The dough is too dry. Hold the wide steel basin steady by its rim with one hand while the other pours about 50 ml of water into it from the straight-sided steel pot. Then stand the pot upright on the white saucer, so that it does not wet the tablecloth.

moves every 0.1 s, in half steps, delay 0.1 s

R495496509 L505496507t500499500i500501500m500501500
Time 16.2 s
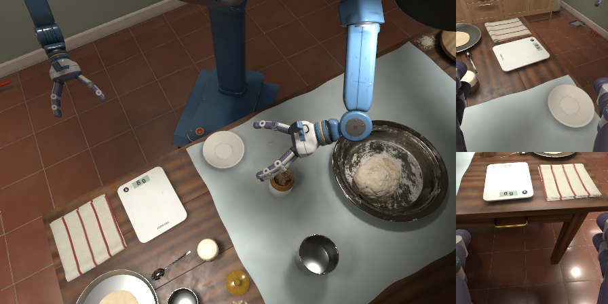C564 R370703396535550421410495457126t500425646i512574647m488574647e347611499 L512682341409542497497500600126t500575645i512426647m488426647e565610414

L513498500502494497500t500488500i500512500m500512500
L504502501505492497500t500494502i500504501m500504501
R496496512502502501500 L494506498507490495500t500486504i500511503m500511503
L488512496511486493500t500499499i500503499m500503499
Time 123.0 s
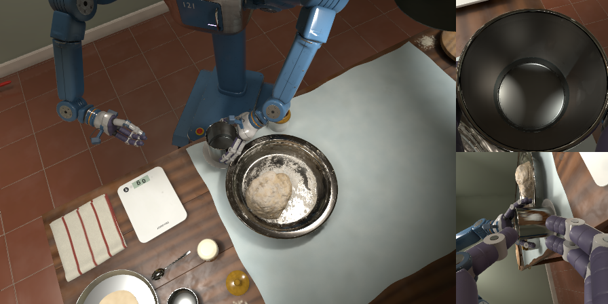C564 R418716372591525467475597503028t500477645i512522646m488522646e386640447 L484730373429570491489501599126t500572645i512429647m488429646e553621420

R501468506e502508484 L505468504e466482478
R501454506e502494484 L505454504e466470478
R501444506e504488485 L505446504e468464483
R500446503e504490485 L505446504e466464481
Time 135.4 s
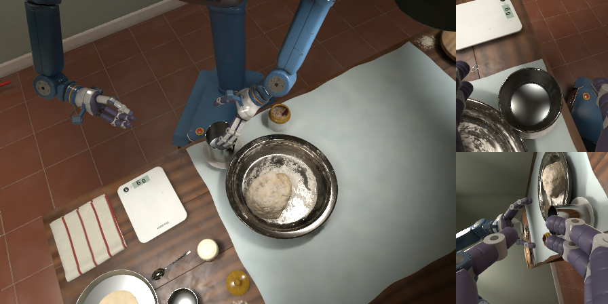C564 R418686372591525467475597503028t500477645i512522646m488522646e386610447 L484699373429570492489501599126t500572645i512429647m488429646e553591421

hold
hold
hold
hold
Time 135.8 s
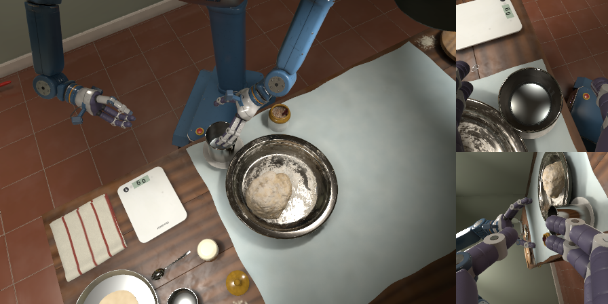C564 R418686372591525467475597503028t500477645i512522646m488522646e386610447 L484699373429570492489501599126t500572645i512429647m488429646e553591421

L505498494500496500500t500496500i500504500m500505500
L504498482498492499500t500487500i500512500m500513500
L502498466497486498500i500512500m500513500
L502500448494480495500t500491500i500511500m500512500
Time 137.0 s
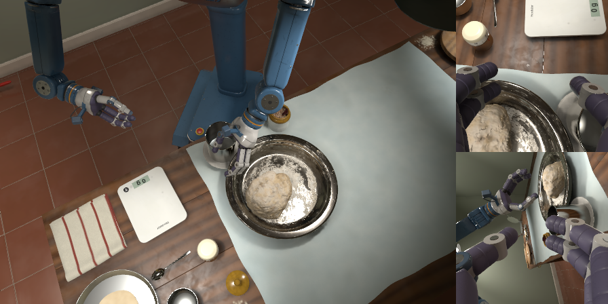C564 R418686372591525467474597503028t500477645i512522646m488522646e386610447 L488703341450576459449512585072t500548646i512457647m488459646e535592415

L512524466504466485500t500492499i500509499m500509499
L508524473504466485500t500496500i500501500m500501500
L507520488503472487500
L507516495500478490500t500499500
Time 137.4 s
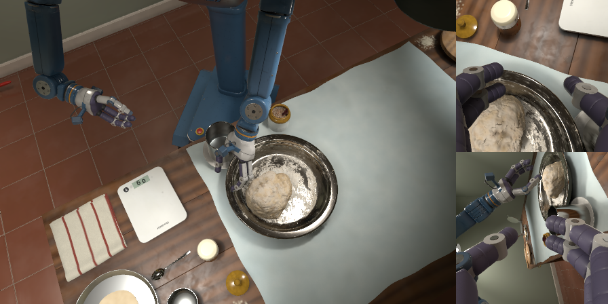C564 R418686372591525467474597503028t500477645i512522646m488522646e386610447 L490707331469583453431515571060t500541646i512464646m488465646e525595413

L506514499501482493500i500499500m500498500
L505512497501484496500
L507510495501482496500
L510510500502482494500
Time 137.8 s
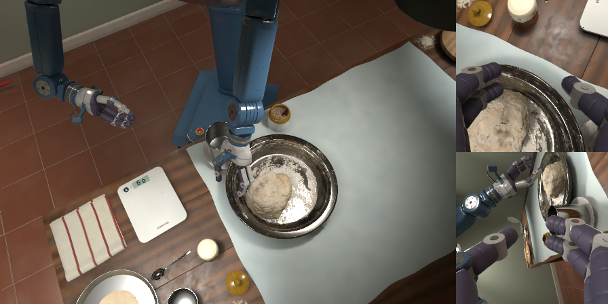C564 R418686372591525467474597503028t500477645i512522646m488522646e386610447 L491709327481585450424519562061t500540646i512461647m488462646e518597412

L510510500503480492500
L511508496501476488500
L510510497501470486500
L507510498500466484500
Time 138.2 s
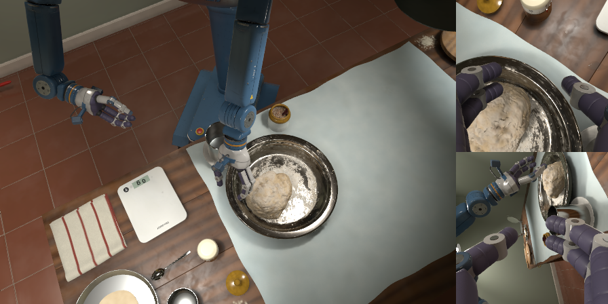C564 R418686372591525467474597503028t500477645i512522646m488522646e386610447 L492712325491586450417521551061t500540646i512461647m488461646e514600411

L502508501497464485500
L496508505495464486500
L491506511494464488500
L488508519494464488500
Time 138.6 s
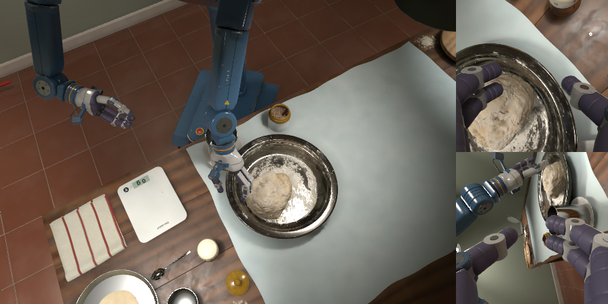C564 R418686372591525467474597503028t500477645i512522646m488522646e386610447 L492714323513586450410531530061t500540646i512461647m488461646e504605412

L484508523497464488500
L481508531499466489500
L476508540499466489500
L473510545499468489500
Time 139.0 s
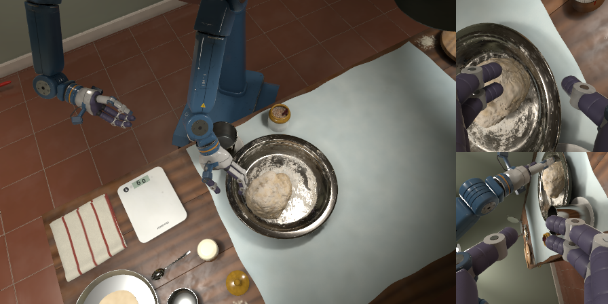C564 R418686372591525467474597503028t500477645i512522646m488522646e386610447 L489716327532583454408539506061t500540646i512461647m488461646e494610413

L473510545499472492500
L479506540501480493500
L487504530501488496500
L492500519500492497500
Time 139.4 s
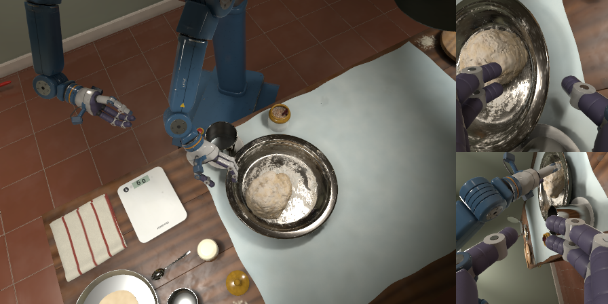C564 R418686372591525467475597503028t500477645i512522646m488522646e386610447 L484718335546580462412545487061t500540646i512461647m488461646e486616416

hold
hold
hold
hold
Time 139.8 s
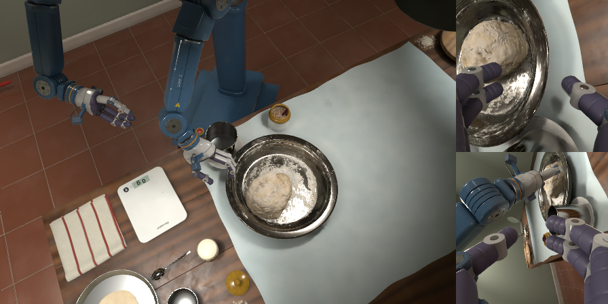C564 R418686372591525467475597503028t500477645i512522646m488522646e386610447 L483718337549580464413546484061t500540646i512461647m488461646e484617417

hold
L499498504
hold
hold
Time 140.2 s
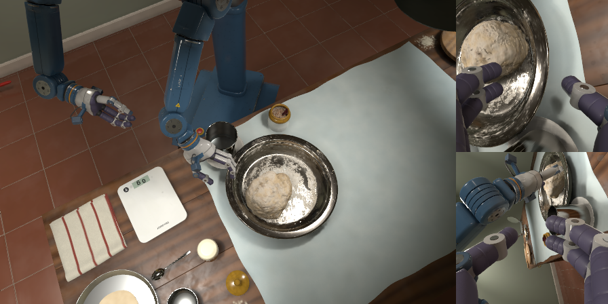C564 R418686372591525467475597503028t500477645i512522646m488522646e386610447 L483719337549580464413546484061t500540646i512461647m488461646e484617417

hold
hold
hold
hold
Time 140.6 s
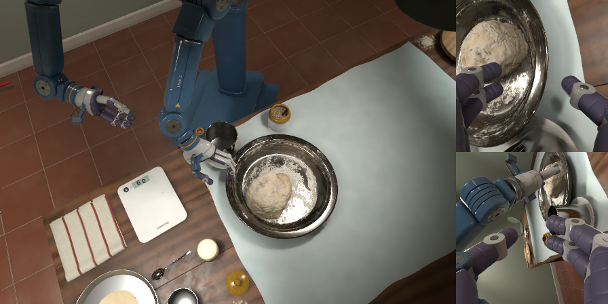C564 R418686372591525467475597503028t500477645i512522646m488522646e386610447 L483719337549580464413546484061t500540646i512461647m488461646e484617417

hold
hold
hold
hold
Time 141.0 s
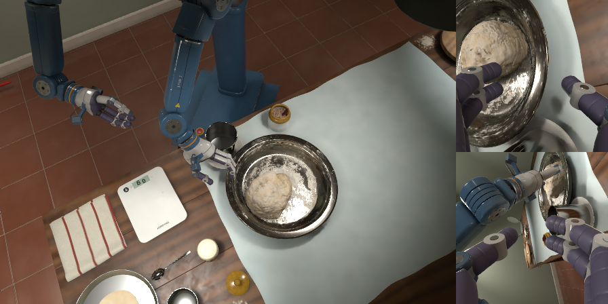C564 R418686372591525467475597503028t500477645i512522646m488522646e386610447 L483719337549580464413546484061t500540646i512461647m488461646e484617417

hold
hold
hold
hold
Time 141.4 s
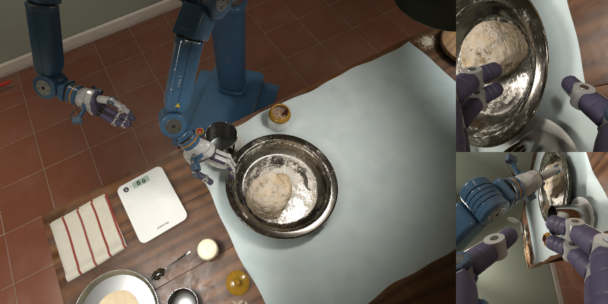C564 R418686372591525467475597503028t500477645i512522646m488522646e386610447 L483719337549580464413546484061t500540646i512461647m488461646e484617417

hold
hold
hold
hold
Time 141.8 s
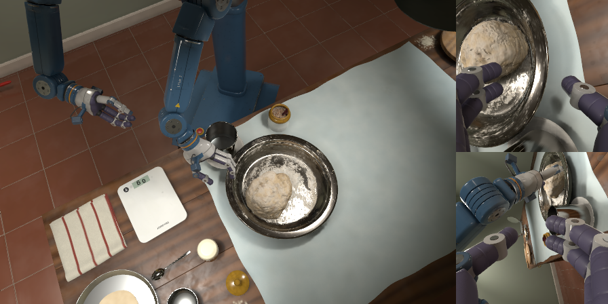C564 R418686372591525467475597503028t500477645i512522646m488522646e386610447 L483719337549580464413546484061t500540646i512461647m488461646e484617417

hold
hold
hold
hold
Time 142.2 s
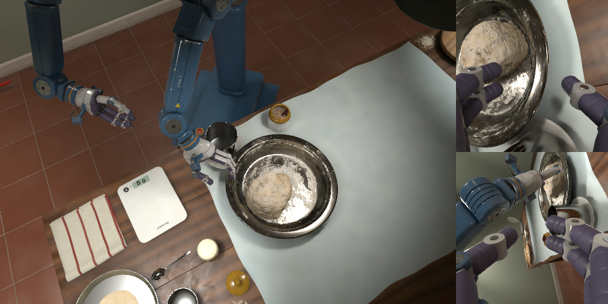C564 R418686372591525467475597503028t500477645i512522646m488522646e386610447 L483719337549580464413546484061t500540646i512461647m488461646e484617417

hold
hold
hold
hold
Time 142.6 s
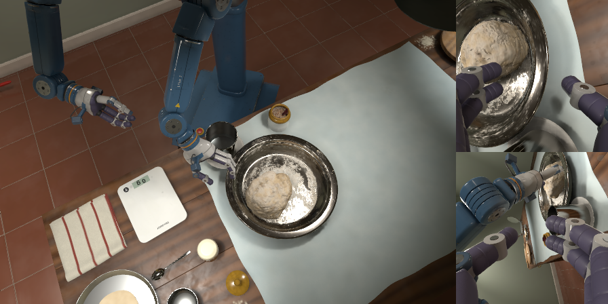C564 R418686372591525467475597503028t500477645i512522646m488522646e386610447 L483719337549580464413546484061t500540646i512461647m488461646e484617417

hold
hold
hold
hold
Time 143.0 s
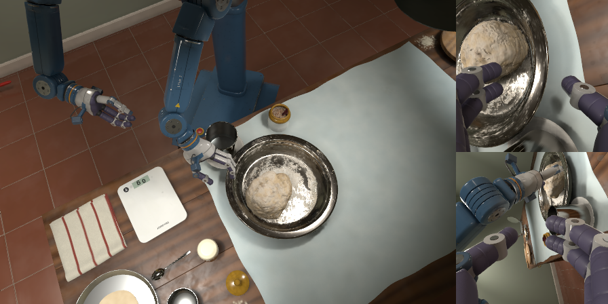C564 R418686372591525467475597503028t500477645i512522646m488522646e386610447 L483719337549580464413546484061t500540646i512461647m488461646e484617417

hold
hold
hold
hold
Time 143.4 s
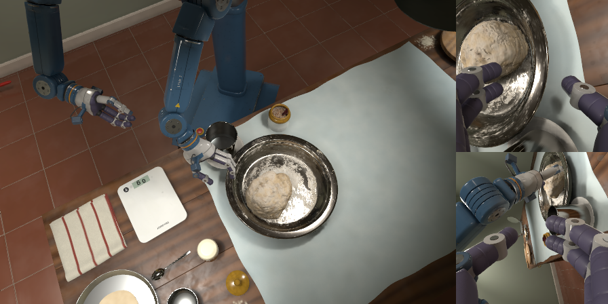C564 R418686372591525467475597503028t500477645i512522646m488522646e386610447 L483719337549580464413546484061t500540646i512461647m488461646e484617417

hold
hold
hold
hold
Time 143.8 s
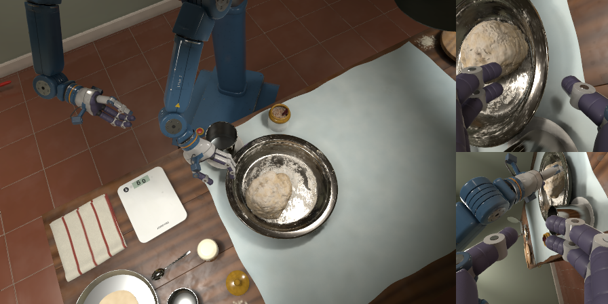C564 R418686372591525467475597503028t500477645i512522646m488522646e386610447 L483719337549580464413546484061t500540646i512461647m488461646e484617417

hold
hold
hold
hold
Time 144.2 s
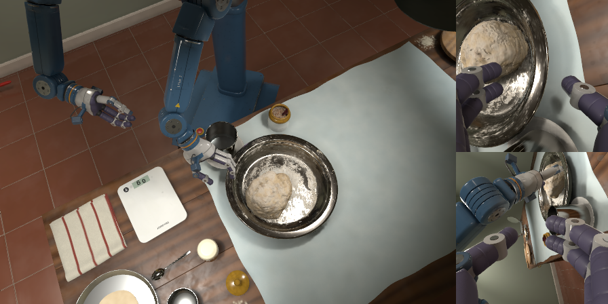C564 R418686372591525467475597503028t500477645i512522646m488522646e386610447 L483719337549580464413546484061t500540646i512461647m488461646e484617417

hold
hold
L503504502502500501500t500498500i500502500m500502500
L507514501503500502500t500495500i500505500m500505500
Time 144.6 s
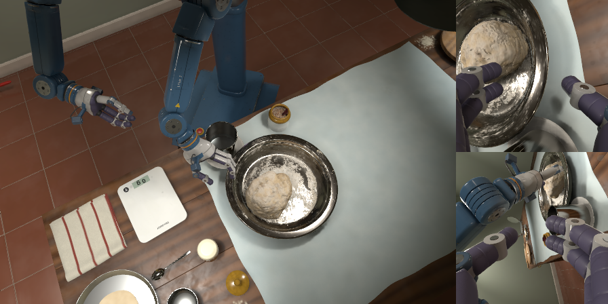C564 R418686372591525467475597503028t500477645i512522646m488522646e386610447 L483719337549580464413546484061t500540646i512461647m488461646e484617417

L512526497508498503500
L516536492513494505500t500495500i500505500m500505500
L522546494516492505500t500495500i500505500m500505500
L527552501518494504500t500495500i500505500m500505500
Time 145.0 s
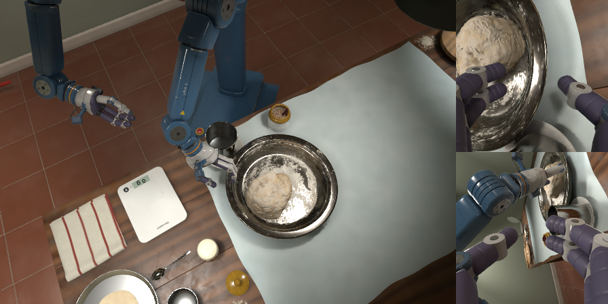C564 R418686372591525467474597503028t500477645i512522646m488522646e386610447 L485724335547583470412545485052t500535646i512466647m488466646e487623413

L526550505512496501500t500495500i500505500m500505500
L522542507t500495500i500505500m500505500
L521536512503500500500t500495500i500506500m500505500
L520530516t500495500i500505500m500505500
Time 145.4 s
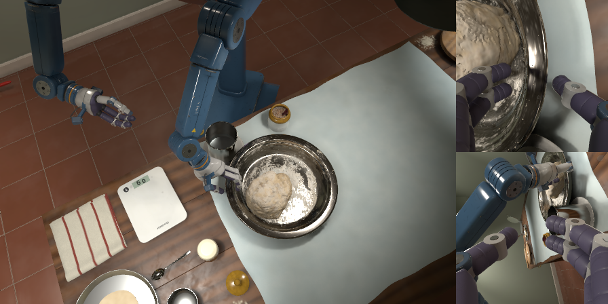C564 R418686372591525467474597503028t500477645i512522646m488522646e386610447 L489734333547586479412544485041t500529646i512471647m488472646e492635409

L519526518t500495500i500505500m500505500
L517522521t500495500i500505500m500505500
L516516525t500495500i500506500m500505500
Lt500495500i500506500m500505500
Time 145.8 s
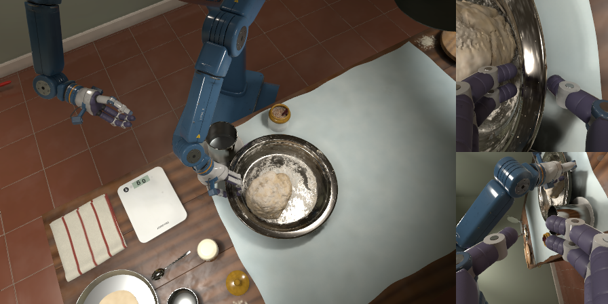C564 R418686372591525467474597503028t500477645i512522646m488522646e386610447 L491739331546586478411544485028t500523646i512478647m488477646e493640408

L512506527t500495500i500506500m500505500
Lt500495500i500506500m500505500
L512508527505500497500t500495500i500501499m500499500
Lt500495500i500500499m500499500
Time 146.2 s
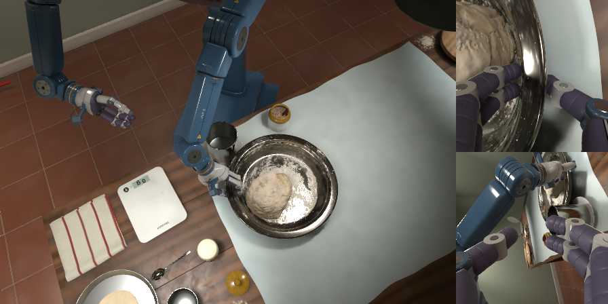C564 R418686372591525467474597503028t500477645i512522646m488522646e386610447 L491739331546586478411543484018t500517646i512482648m488481647e493640408

Lt500495500
Lt500495500
Lt500495500
Lt500495500
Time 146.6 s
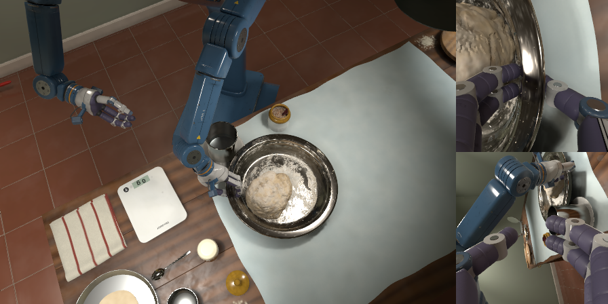C564 R418686372591525467475597503028t500477645i512522646m488522646e386610447 L491739331546586478411544484014t500511646i512481647m488480647e493641408

Lt500493497i500507498m500507498
L518508529t500485491i500515494m500515494
L523508529t500477485i500522491m500522491
L530506526
